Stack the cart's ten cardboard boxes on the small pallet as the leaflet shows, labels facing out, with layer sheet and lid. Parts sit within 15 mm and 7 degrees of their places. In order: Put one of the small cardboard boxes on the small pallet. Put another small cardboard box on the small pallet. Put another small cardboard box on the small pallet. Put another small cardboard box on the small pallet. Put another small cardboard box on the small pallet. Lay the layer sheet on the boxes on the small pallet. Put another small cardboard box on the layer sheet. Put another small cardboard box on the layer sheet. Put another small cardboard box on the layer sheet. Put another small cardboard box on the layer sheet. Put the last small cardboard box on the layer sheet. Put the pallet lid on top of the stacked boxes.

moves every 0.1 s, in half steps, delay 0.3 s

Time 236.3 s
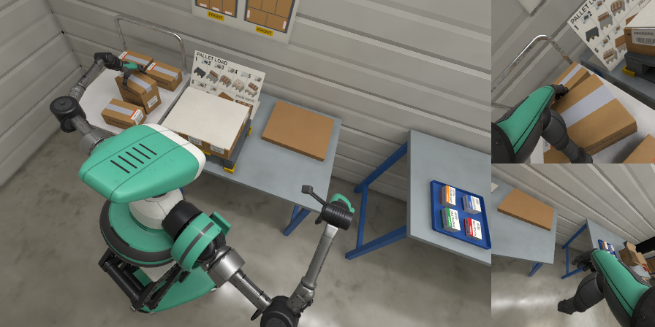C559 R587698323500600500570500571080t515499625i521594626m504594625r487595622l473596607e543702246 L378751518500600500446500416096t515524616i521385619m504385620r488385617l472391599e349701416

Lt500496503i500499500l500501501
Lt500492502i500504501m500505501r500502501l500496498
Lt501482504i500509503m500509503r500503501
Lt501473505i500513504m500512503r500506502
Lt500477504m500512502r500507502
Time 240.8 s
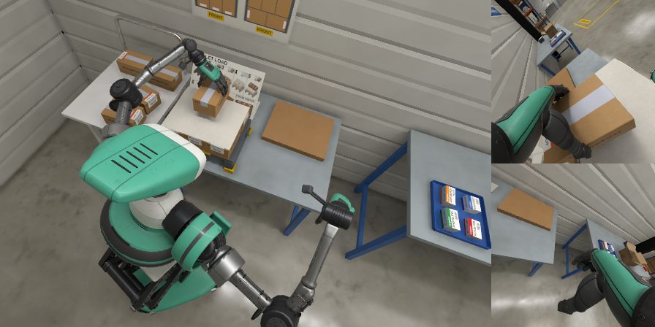C559 R587698323500600500570500571080t515499625i521594626m504594625r487595622l473596607e543702247 L481721480501600500407501536096t515514621i521387619m504388623r488388619l472395602e398697441

L499530502
L501540503499498502500
L501538503497498501500
L500532500
L498524499t497488502i500509503m500512502r501509503
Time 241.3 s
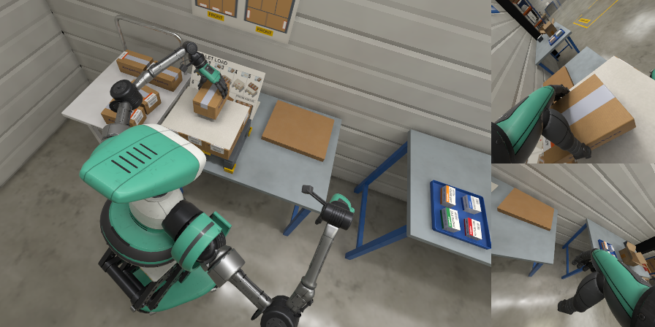C559 R587698323500600500570500571080t515499625i521594626m504594625r488595622l473596607e543702247 L481726480500600499407500536096t515514621i521387619m504388623r488389619l472395602e398699441

L498510499t499496501i500503501m500504501r500503501
Lt500501500i500499500m500499500r500499500
Lt500501499i500499499m500499499r500499499l500498499
Lt500500499i500499499m500499499r500499499l500497498
Lt500501499i500498498m500498498r500498498l500497498
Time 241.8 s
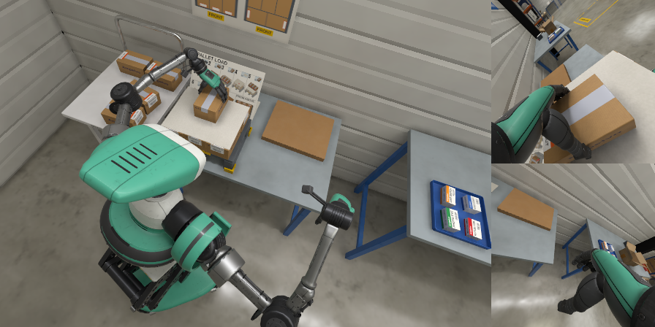C559 R587698323500600500570500571080t515499625i521594626m504594625r488595622l473596607e543702247 L481732480500600498406500535096t515515621i521386619m504388623r488388619l472395602e397702441

Lt499504498i500494496m500494495r500494495l500494495
Lt499509495i500492494m500493494r500494495l500493494
Lt501507496i500495497m500496497r500496497l500494495
Lt499503497i500499500l499494495
Lt500500499i500503502m500501500
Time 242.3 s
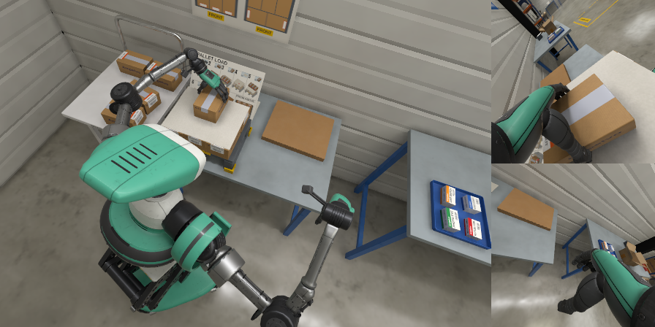C559 R587698323500600500570500571080t515499625i521594626m504594625r487595622l473596607e543702247 L481732480500600498406500535096t515520619i521381615m504382619r488382615l473391599e397702441

Li500504503m500501500
hold
hold
hold
L500482500
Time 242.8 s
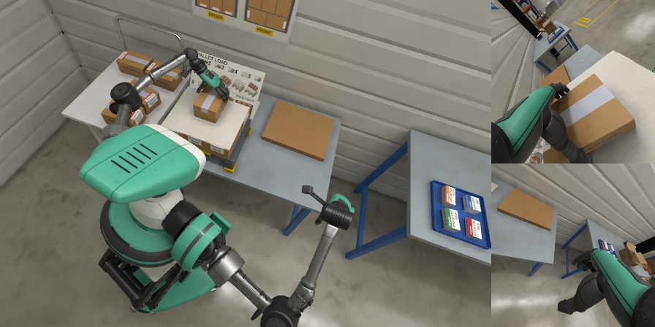C559 R587698323500600500570500571080t515499625i521594626m504594625r487595622l473596607e543702247 L481732480500600498406500535096t515525615i521380615m504380617r487380613l472385595e397702441

L501460498t500504498i500497498m500497498r500497498l499496496
L499438497
L498426499e514464499
L498426499
L500432500
L500448500
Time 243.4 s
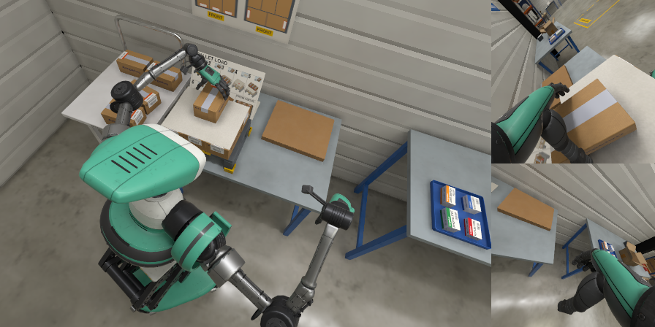C559 R587698323500600500570500571080t515499625i521594626m504594625r487595622l473596607e543702247 L481725480500600498406500535096t515528614i521379615m504378616r487378612l472384593e399700441

L501462498
L500482500
L500492500
hold
hold
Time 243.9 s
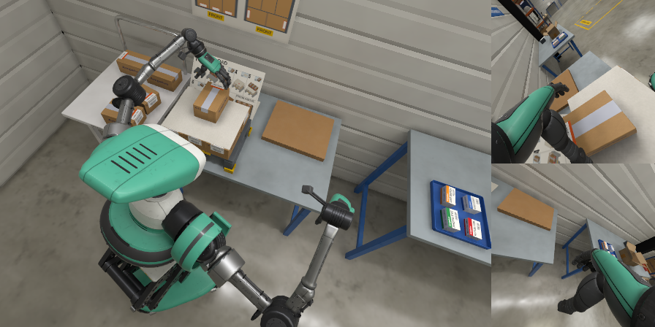C559 R587698323500600500570500571080t515499625i521594626m504594625r487595622l473596607e543702246 L481710480500600498406500535096t515529613i521378614m504377615r487377611l472383593e403692441

B500501500
B501508500
B502522501
B502537501
B503548501
B504554501
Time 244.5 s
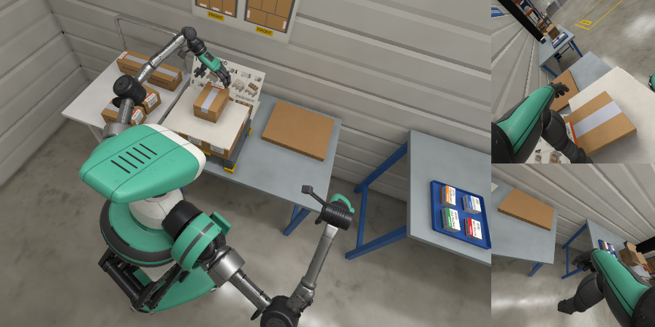C559 R587698324500600500570500571080t515499625i521594626m504594625r487595622l473596607e542702247 L481708480499600499406500535096t515529613i521378614m504377615r487377611l472383592e402692442

B504555502
B504551501
B503543501
B502531501
B501515501
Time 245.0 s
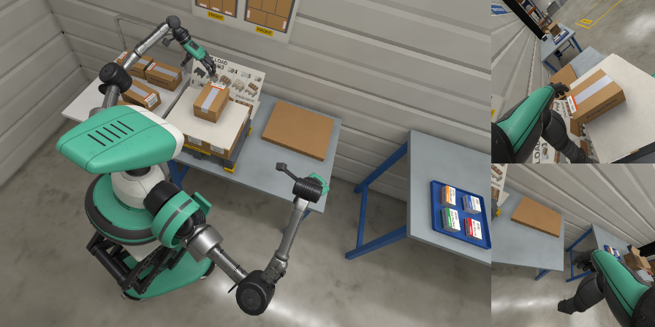C559 R568698343501600500570500571080t515499625i521594626m504594625r488595622l473596607e524702265 L461709499500600498406500534096t515529613i521378614m504377615r487377611l472383592e384692459

hold
hold
hold
hold
hold
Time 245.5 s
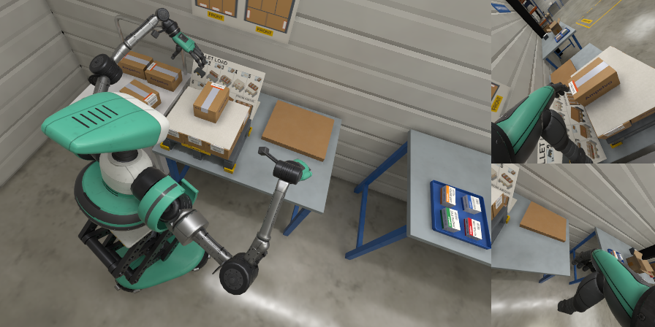C559 R558697353501600499570500572080t515499625i521594626m504594625r488595622l473596607e515702275 L451709509500600498406501534096t515529613i521378614m504377615r487377611l472383592e374692468

hold
hold
L492508509500490500500
L479520525500480500500
L468526535500476500500
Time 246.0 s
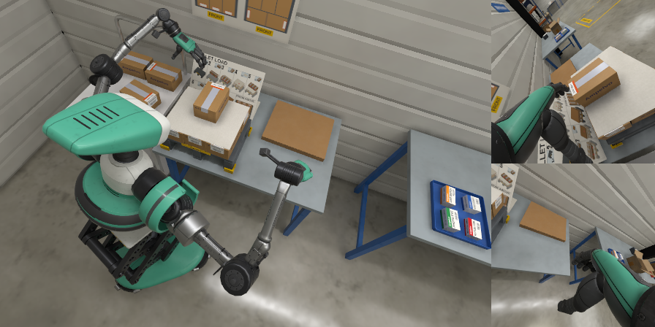C559 R558698353500600500570500572080t515499625i521594626m504594625r488595622l473596607e515702275 L451709509500600498406500534096t515529613i521378614m504377615r487377611l472382592e374692468

L467528536500474500500
L466530538500468500500
L464534542502466501500
L462536545502464501500
L461536547500464500500
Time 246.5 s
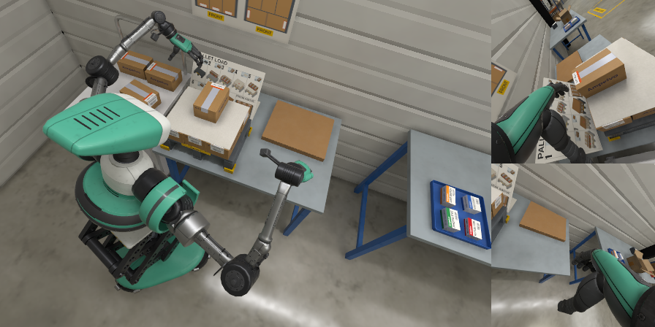C559 R559698352500600500570500572080t515499625i521594626m504594625r488595622l473596607e515702275 L446714514500600498402500518096t515529613i521378614m504377615r487377611l472382592e368695468

L459536546501464498500
L460536544501464498500
L460536544502464501500e470506492
L462536545502464501500e475504492
L462534545500464500500e479506492
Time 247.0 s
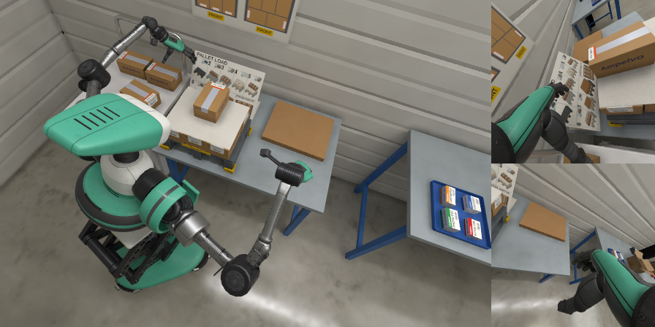C559 R559698352500600500570500572080t515499625i521594626m504594625r488595622l473596607e515702275 L436723526500600498401500485096t515529613i521378614m504377615r487377611l472382592e359699467

L462536545500464500500e484506495
L461538547502466501500
L459536546502466501500
L460536544502464501500
L462536545502464501500
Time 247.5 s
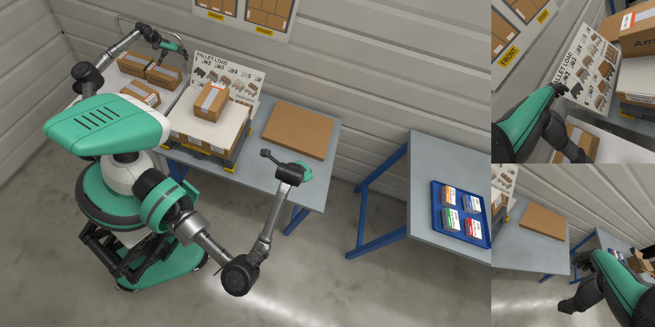C559 R559698352500600500570500572080t515499625i521594626m504594625r488595622l473596607e515702275 L426733538500600499412500453096t515529613i521378614m504377615r487377611l472382592e353700465

L462536545502464501500
L462536545500464500500
L462536545500464500500
L464534542502466501500
L470530536502472501500
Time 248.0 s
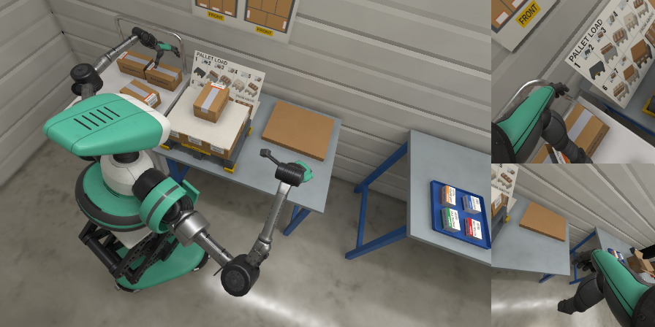C559 R559698352500600500570500572080t515499625i521594626m504594625r488595622l473596607e515702275 L415743551500600499432499427096t515529613i521378614m504377615r487377611l472382592e351703465

L474522529502476501500
L478520526502480501500
L480518523502482501500
L487512514500488500500
hold
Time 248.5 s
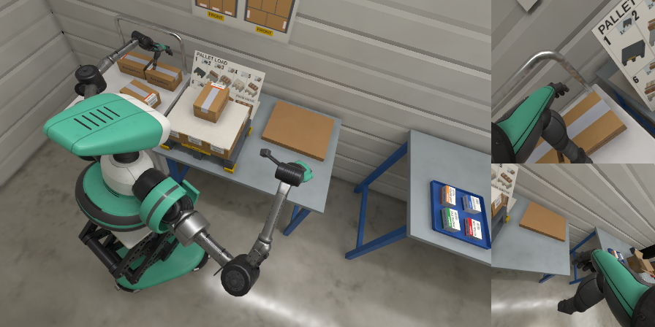C559 R559698352500600500570500572080t515499625i521594626m504594625r488595622l473596607e515702275 L406752561500600499455499411096t515529613i521378614m504377615r487377611l472382592e355705466

hold
L500498500
hold
L500502500
L496522500
L494544499503500499500e493508500
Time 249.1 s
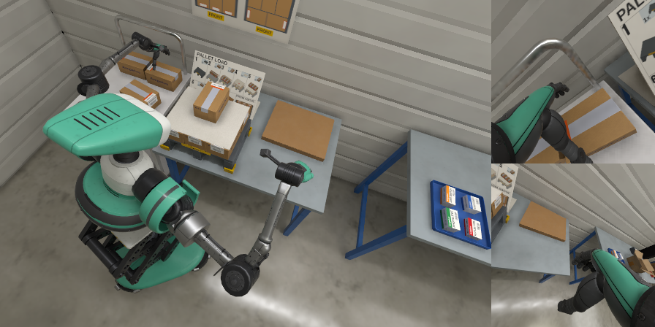C559 R559698352500600500570500572080t515499625i521594626m504594625r488595622l473596607e515702275 L403754564500600499463500407096t515529613i521378614m504377615r487377611l472382592e357705466

L496560500
L497564501t500498501i500504502m500503502r500503502l500503503
L498558499t500495503i500506504m500506504r500505504l500505505
L500542500t500495503r500505504l500505505
L500522500t500496503i500504503m500505504r500505504l500505504
